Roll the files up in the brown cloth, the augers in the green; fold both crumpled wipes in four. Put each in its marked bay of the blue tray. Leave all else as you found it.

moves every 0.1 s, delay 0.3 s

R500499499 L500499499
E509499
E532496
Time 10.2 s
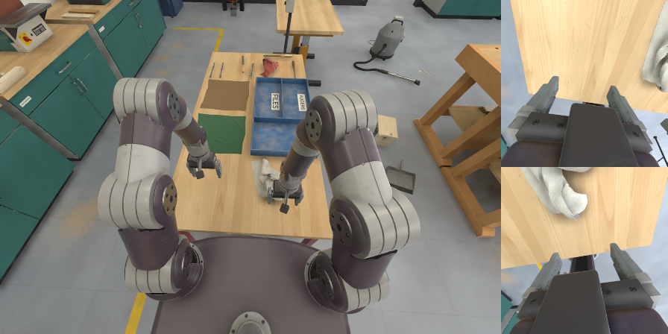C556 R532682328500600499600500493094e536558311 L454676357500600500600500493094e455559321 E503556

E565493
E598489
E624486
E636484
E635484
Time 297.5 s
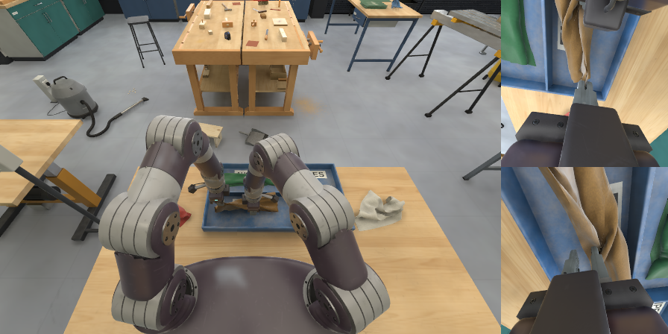C552 R503709349500600500501500600026e514587326 L467691350500600500499500400002e463570321 E500552

hold
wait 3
R501499499500500500474
hold
hold
hold
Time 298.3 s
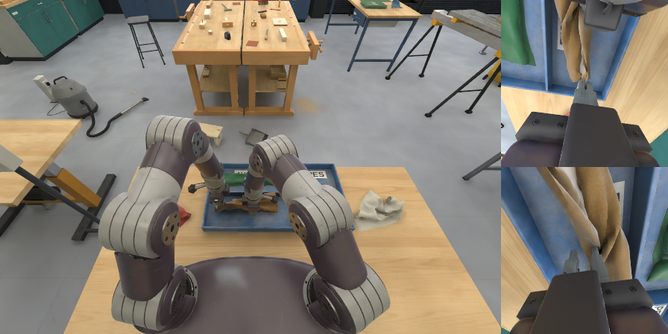C552 R503711349500600500501500600026e514589326 L467691350500600500499500400002e463570321 E500552

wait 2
R500496499
R500492498 L500499497
R501488496 L500499496
R502485495 L500499495
R501483495 L500499494
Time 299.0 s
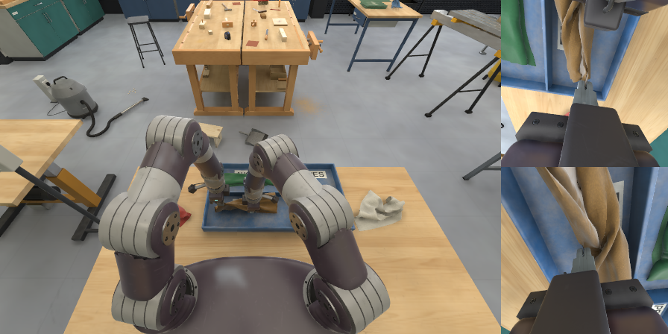C552 R503710349500600500501500600001e514588326 L467691350500600500499500400002e463570321 E500552

R501483495 L501499495
R501483495 L501499495
R501483496 L500499495
R502483496 L500499494
R502483495 L500499494
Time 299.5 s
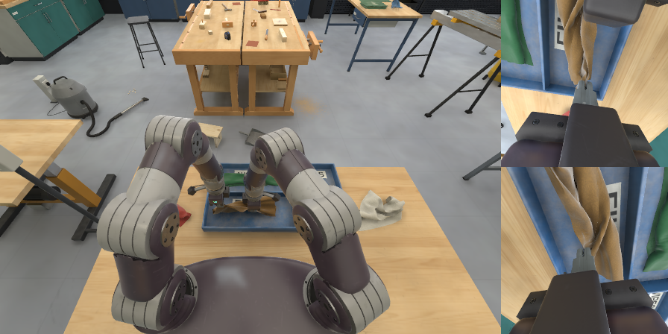C552 R504702347500600500501500600001e515581323 L467691348500600500499500400002e463569320 E500552

R501483495 L501498495
R501483496 L501497496
R501483496 L500492496
R501483496 L500486495
R500483495 L500483495
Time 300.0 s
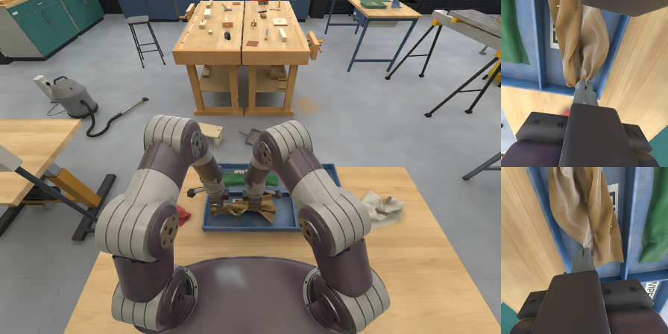C552 R504693345500600500501500600001e517573320 L467690345500600500499500400002e463568320 E500552

R500483496 L501482496
R501483496 L501483496
R501483496 L500483496
R500483496 L500484495
R500484496 L500484496
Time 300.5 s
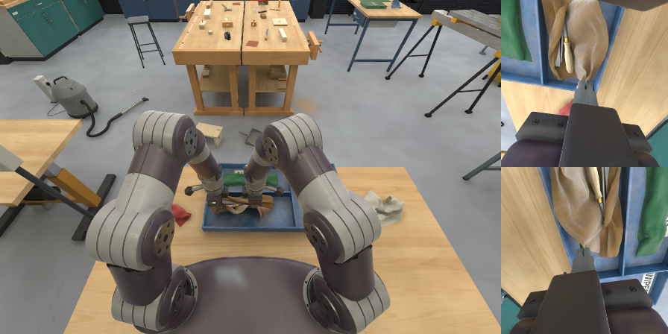C552 R504684343500600500501500600001e519566315 L467683343500600500499500400002e463563315 E500552

R501487496 L500486496
R501490497 L500490497
R500494498 L501495499
L501498499
hold
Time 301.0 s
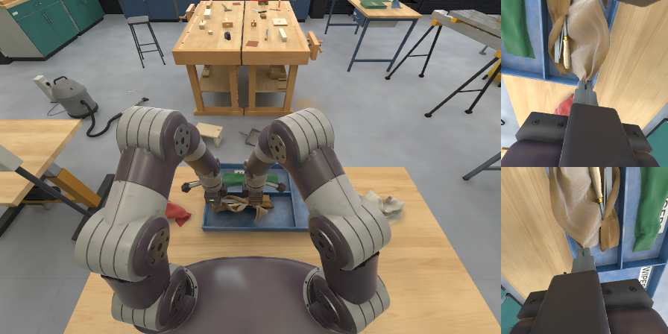C552 R505677342500600500501500600001e520560311 L467675342500600500499500400002e462556310 E500552

hold
hold
hold
hold
hold
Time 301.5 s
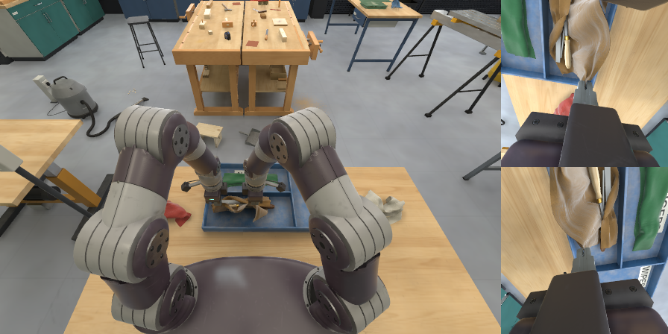C552 R505676342500600500501500600001e521559310 L467674342500600500499500400002e462556309 E500552

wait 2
R500495498
R500491498 L500498498
R500486498 L499498497
R500483497 L499498497
R500481496 L500498497
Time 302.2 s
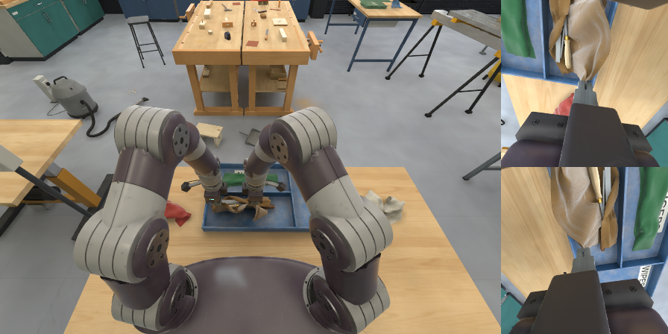C552 R505675341500600500501500600001e521558310 L467674342500600500499500400002e462556309 E500552

R500481497 L500497497
R500481497 L499497497
R500482497 L499497497
R499482497 L500495497
R500483496 L500492496
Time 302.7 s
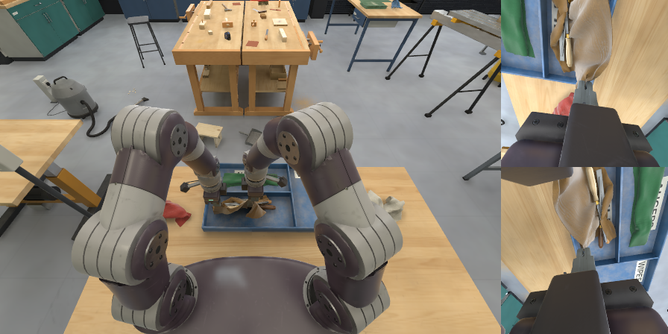C552 R504667341500600500501500600001e523553305 L467674341500600500499500400002e461555308 E500552

R500483496 L500488496
R500484496 L500486496
R500484496 L501485496
R501484496 L501485496
R501483496 L500486496
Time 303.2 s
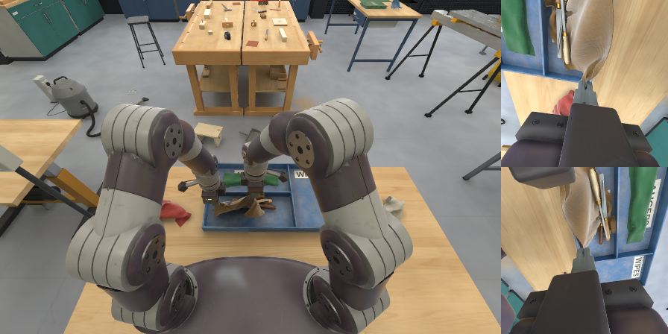C552 R504657339500600500501500600001e526548299 L466669339500600500499500400002e460552305 E500552

R500484496 L500486497
R500487497 L500488497
R500491498 L501491498
R500495499
hold
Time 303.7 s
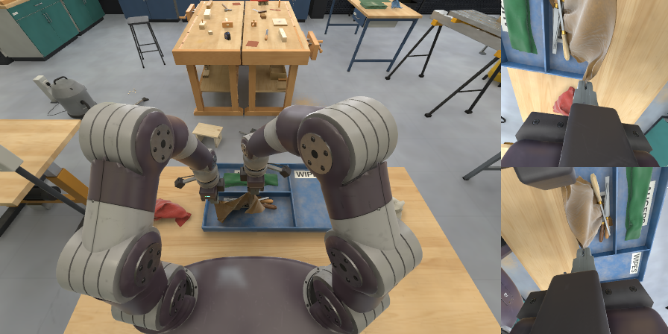C552 R504648338500600500501500600001e528544294 L466662338500600500499500400002e459548299 E500552

hold
L500499498
hold
hold
hold
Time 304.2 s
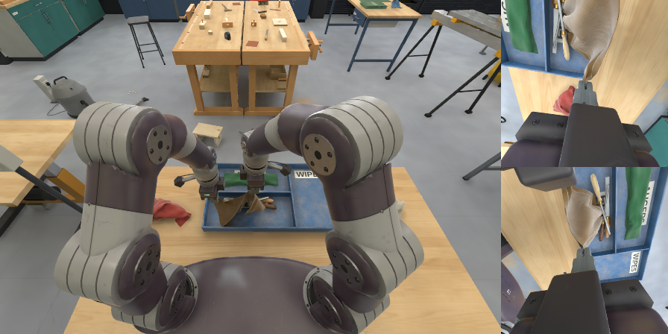C552 R504647338500600500501500600001e529543293 L466661338500600500499500400002e459547298 E500552

hold
hold
hold
hold
hold
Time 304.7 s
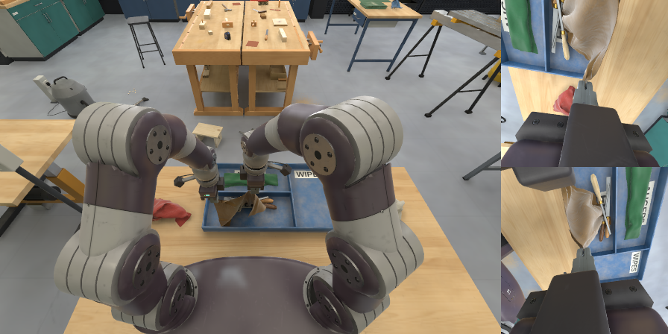C552 R504647338500600500501500600001e529543293 L466661338500600500499500400002e459547298 E500552

hold
hold
hold
hold
hold
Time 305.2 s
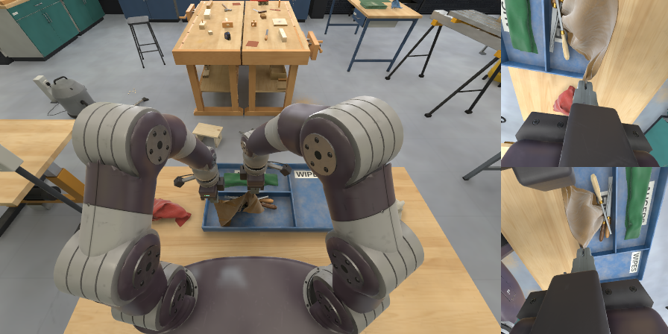C552 R504647338500600500501500600001e529543293 L466661338500600500499500400002e459547298 E500552

hold
hold
hold
hold
hold
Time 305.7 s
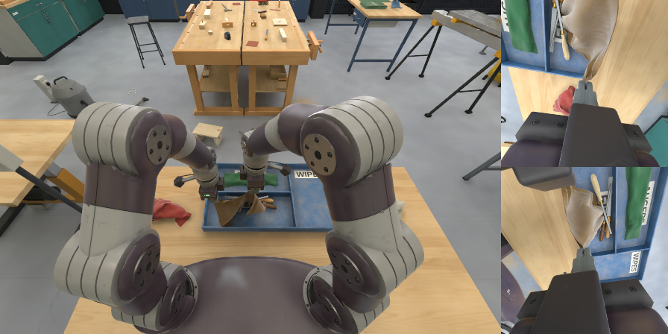C552 R504647338500600500501500600001e529543293 L466661338500600500499500400002e459547298 E500552

hold
hold
hold
hold
hold
hold
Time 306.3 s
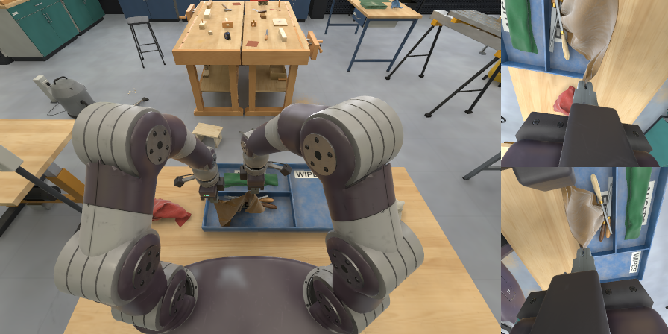C552 R504647338500600500501500600001e529543293 L466661338500600500499500400002e459547298 E500552

hold
hold
hold
hold
hold
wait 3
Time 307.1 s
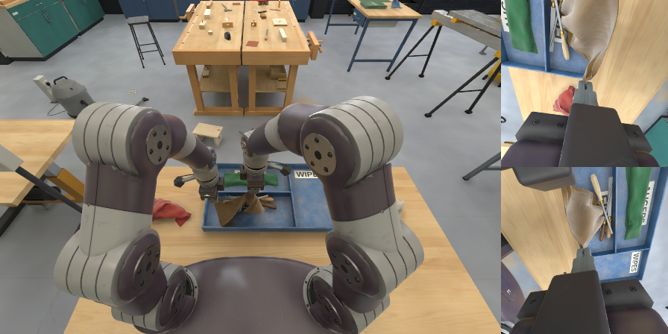C552 R504647338500600500501500600001e529543293 L466661338500600500499500400002e459547298 E500552

R501495495 L500492496
R502491491 L500485492
R502487487 L500476487
R502483484 L499470484
R502482483 L499467483
R503482483 L499467483
R503482484 L499467483
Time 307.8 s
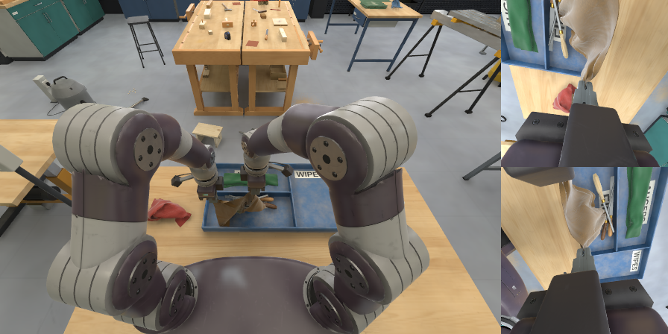C552 R504645335500600500501500600001e530541289 L466656335500600500499500400002e458543291 E500552

R502483484e505497490 L499468485e494486472
R501486487 L500474487
R502490491 L500481490
R502495495 L500490495
hold
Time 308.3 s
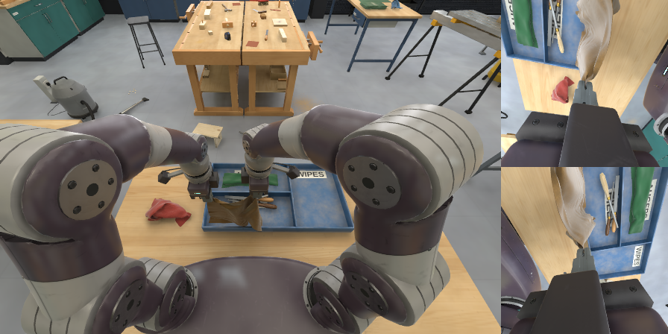C552 R506635326500600500501500600001e535537280 L465638327500600501499501400002e455536274 E500552

R500499500
hold
hold
hold
hold
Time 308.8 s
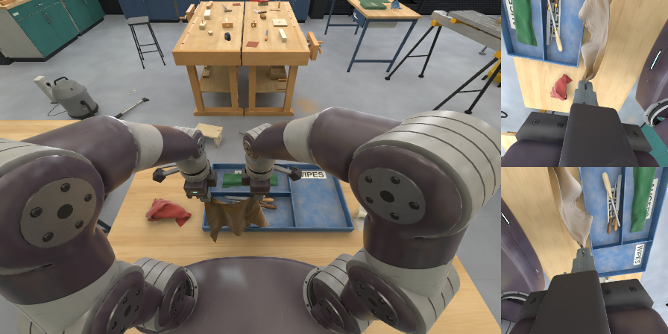C552 R506633324500600500501500600001e537536277 L465633324500600500499500400002e454535270 E500552

hold
L501500500
hold
hold
hold
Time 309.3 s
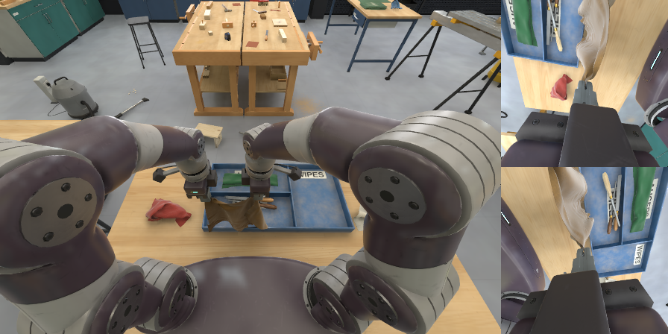C552 R506633324500600500501500600001e537536277 L465633324500600500499500400002e454535270 E500552

L500499499
hold
hold
B499500500
B493500500
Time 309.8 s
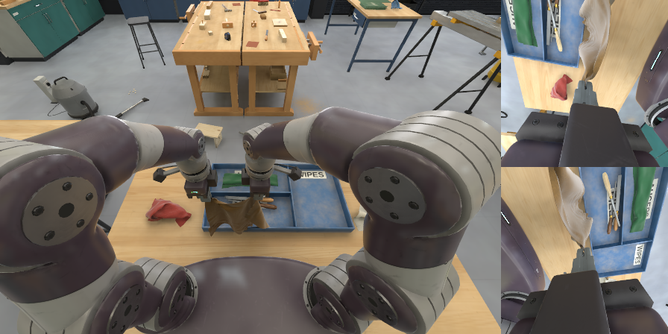C552 R506633324500600500501500600001e537536277 L465633324500600500499500400002e454535270 E500552

B482500500
B469500500
B458500500
B448500500
B442500500
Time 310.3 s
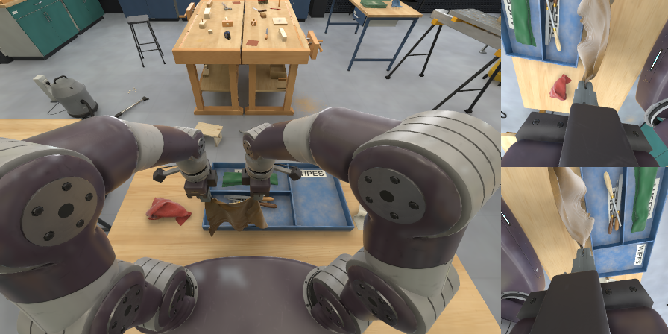C552 R506633323500600499501501600001e537536273 L465634324500600499499499400002e454535267 E500552

B437500500
B436500500
B437500500
B440500500
B446500500
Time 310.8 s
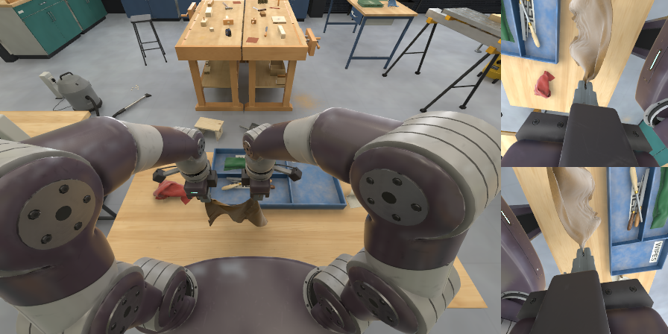C552 R506633324500600500501500600001e537536276 L465633324500600500499500400002e454535269 E500552

B454500500
B464500500
B476500500
R500501504 B489500500
hold
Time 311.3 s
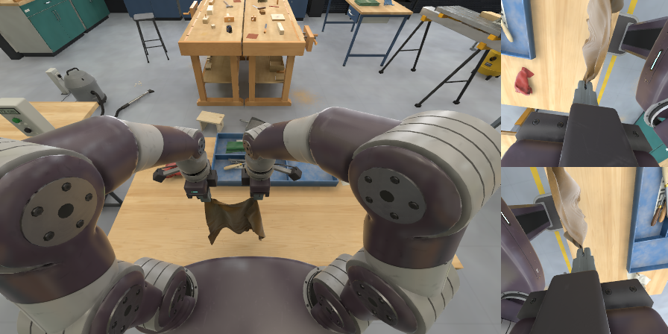C551 R506632324500600500501500600001e537536278 L465633325500600500499500400002e454535271 E500552

hold
hold
hold
hold
hold
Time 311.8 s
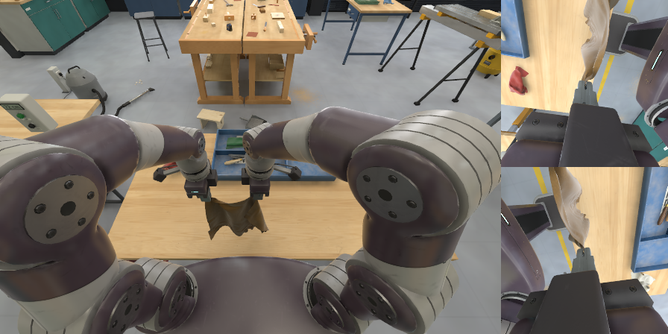C552 R506633324500600500501500600001e536536277 L465633324500600500499500400002e454535270 E500552

hold
hold
hold
hold
hold
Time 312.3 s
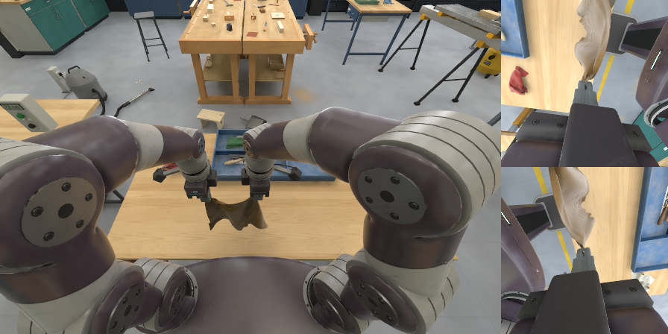C552 R506633324500600500501500600001e537536277 L465633324500600500499500400002e454535270 E500552

hold
hold
hold
hold
hold
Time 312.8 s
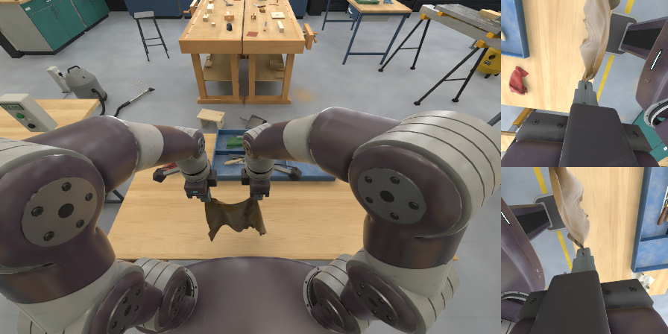C552 R506633324500600500501500600001e537536277 L465633324500600500499500400002e454535270 E500552

hold
hold
hold
hold
hold
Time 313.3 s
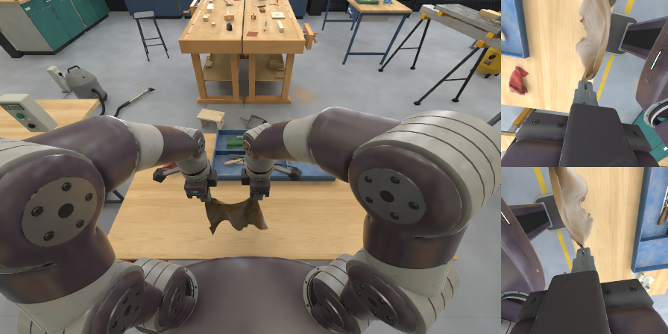C552 R506633324500600500501500600001e537536277 L465633324500600500499500400002e454535270 E500552

hold
hold
hold
hold
hold
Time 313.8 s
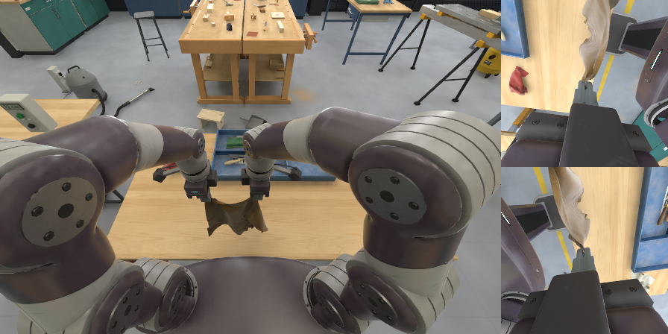C552 R506633324500600500501500600001e537536277 L465633324500600500499500400002e454535270 E500552

hold
hold
hold
hold
hold
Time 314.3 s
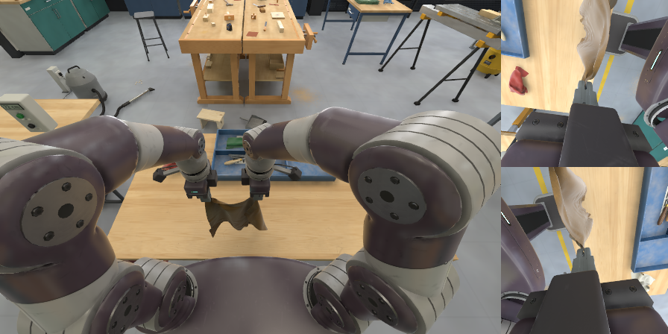C552 R506633324500600500501500600001e537536277 L465633324500600500499500400002e454535270 E500552

hold
hold
hold
hold
hold
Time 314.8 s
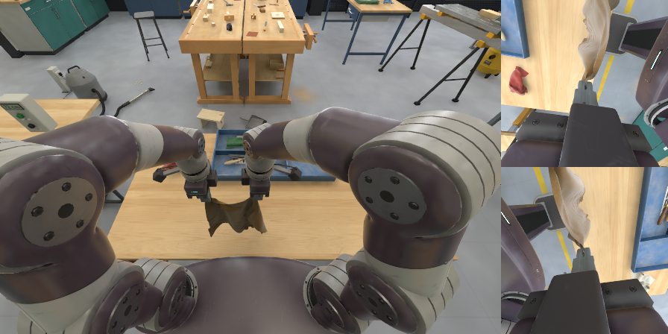C552 R506633324500600500501500600001e537536277 L465633324500600500499500400002e454535270 E500552

hold
hold
hold
hold
hold
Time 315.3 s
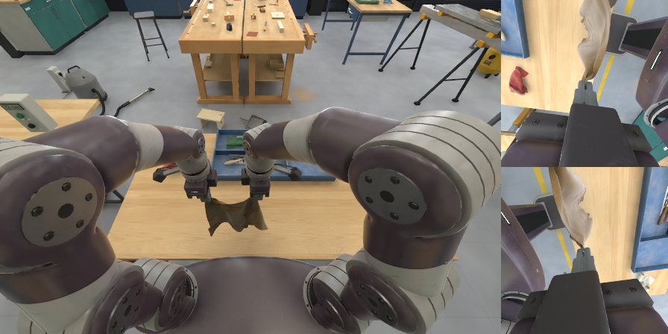C552 R506633324500600500501500600001e537536277 L465633324500600500499500400002e454535270 E500552

hold
hold
hold
hold
hold
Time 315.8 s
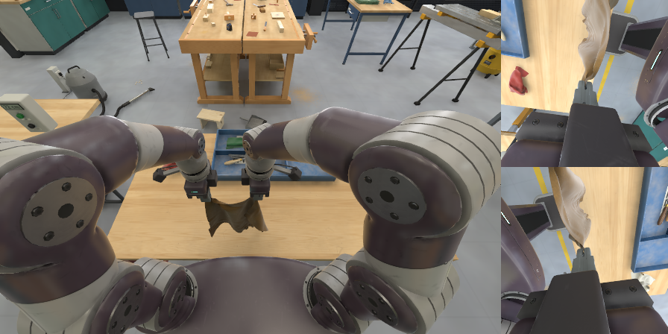C552 R506633324500600500501500600001e537536277 L465633324500600500499500400002e454535270 E500552

hold
hold
hold
hold
hold
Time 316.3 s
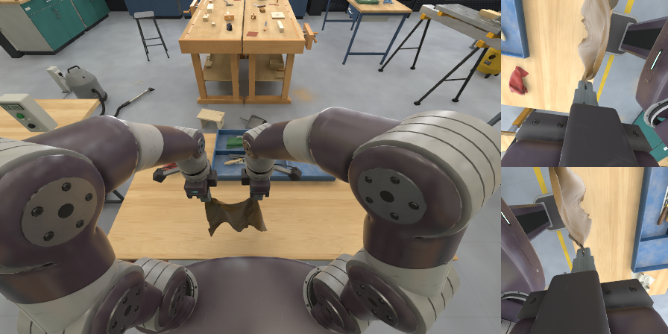C552 R506633324500600500501500600001e537536277 L465633324500600500499500400002e454535270 E500552

R505502496 L504502495
R511506491 L509505491
R518509486e504500496 L515509486e503496501
R521512485 L518512485e504497503
R517517493 L514517493e506501511
R510521505 L507521505e508505521
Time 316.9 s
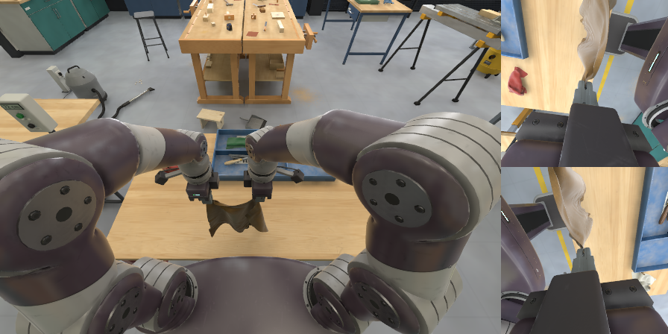C552 R508634322500600500501500600001e538536275 L467634322500600500499500400002e454535269 E500552

R502524517 L501525517e510507531
R497528525 L497527525e510511537
R496529527e484514537 L496528528e509513539
R496528526501500500500e485515536 L496528527e508516538
R496528525e486518534 L496528525e506518537
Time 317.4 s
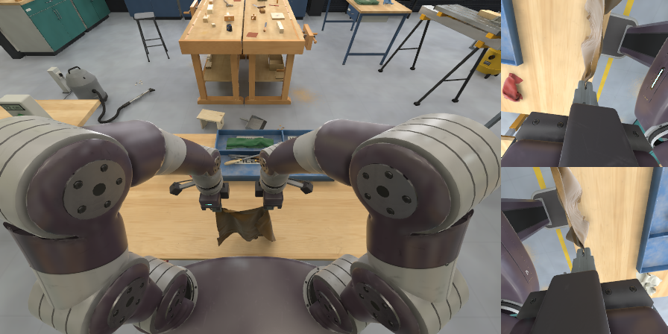C552 R515645322500600500501500600001e537538280 L472645323500600499499499400002e457537279 E500552

R496528525e488521533 L496527525e505519535
R496527526e489522531 L496527526e504521534
R496528526e490523530 L496528526e503523533
R496528526e491525529 L496527526e502524531
R496527525e492525528 L496527526e501525529
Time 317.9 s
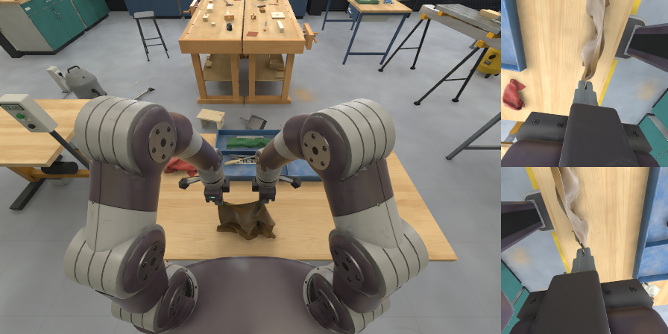C552 R513660336500600499501501600001e529547299 L471661336500600499499499400002e462546299 E500552

R496527525 L496527526e501526528
R496528526 L497527526e500526527
R497528526 L497527526e500527526
R497527526 L497527526
R496527526 L497527527
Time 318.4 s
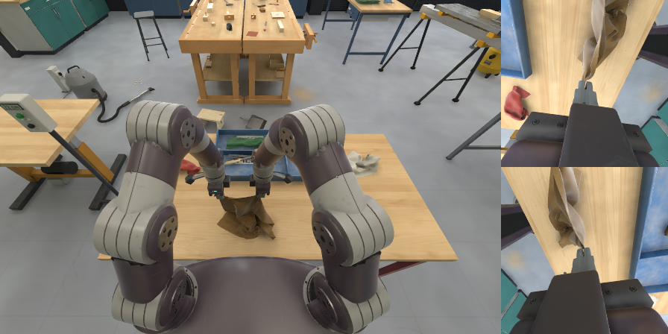C552 R511674349500600499501501600001e525561314 L469675349500600499499499400002e463559316 E500552

R496527526 L497527527
R497527526 L497527526
R497527526 L497527526
R497528526 L497527526
R496527526 L497526526
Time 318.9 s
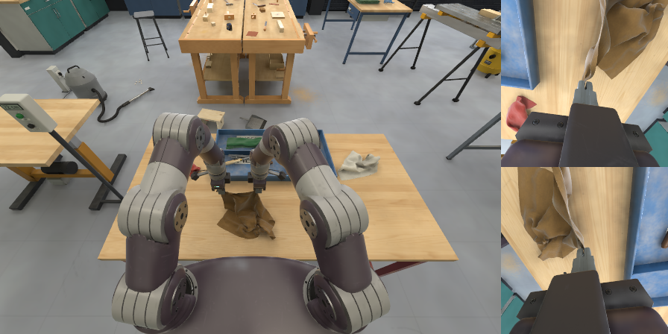C552 R509691364500600499501501600001e523578326 L467692365500600499499499400002e462575329 E500552

R497525522 L497524524
R497522520 L498521521
R498519517 L498519517
R499517514 L499516515
R499513512 L499513512
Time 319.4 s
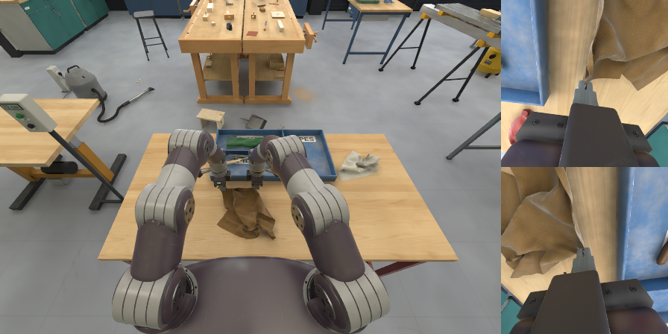C552 R508705377500600499501501600001e522597334 L466706377500600499499499400002e461593337 E500552

R499509508 L499509508
R499504504 L499504504
L500500501501500500500
hold
hold
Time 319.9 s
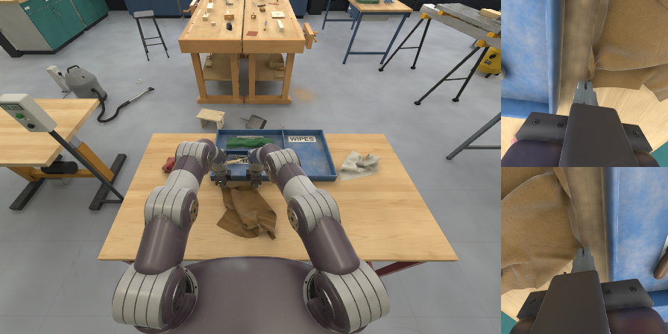C552 R507715385500600500501500600001e522612336 L465716386500600499499499400002e461606339 E500552

hold
hold
hold
L500498500
hold
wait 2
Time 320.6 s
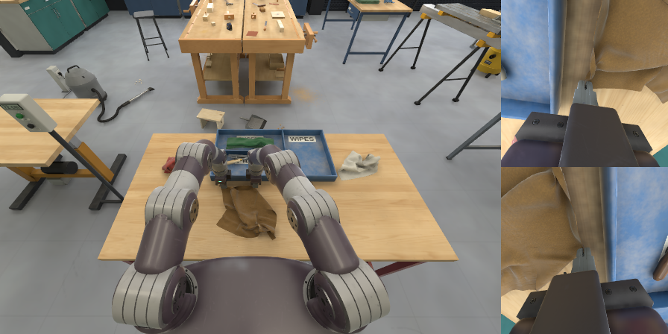C552 R507716386500600500501500600001e522612336 L465716386500600500499500400002e461607340 E500552

R500499499500500500529
hold
hold
hold
hold
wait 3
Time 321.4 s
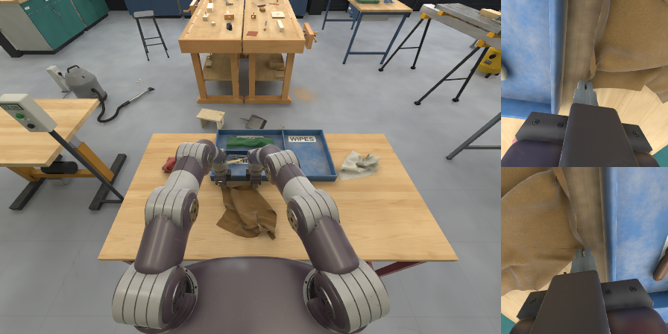C552 R507716386500600500501500600004e522612336 L465716387500600500499500400002e461607340 E500552

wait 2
R501493498
R501487498
R501480498
R501475495
R507477481
R514482466
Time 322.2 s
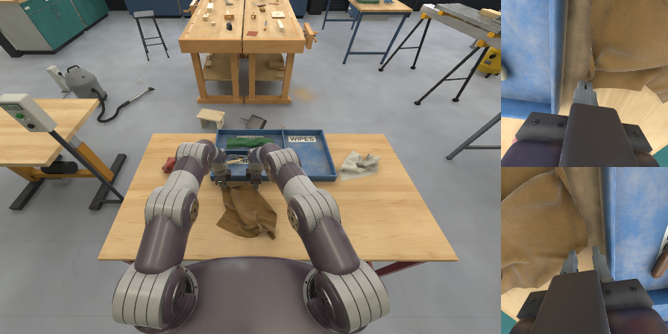C552 R507713386500600500501500600030e522610336 L465716387500600500499500400002e461607340 E500552

R518484458
R518485457
R515488465
R511492475
R506496486
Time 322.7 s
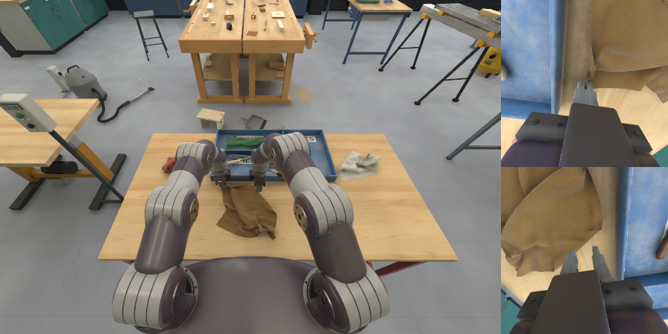C552 R512702374500600501501499600030e524590332 L465716387500600500499500400002e461607340 E500552

hold
hold
hold
R500500498500504500505
R500501498500508500500
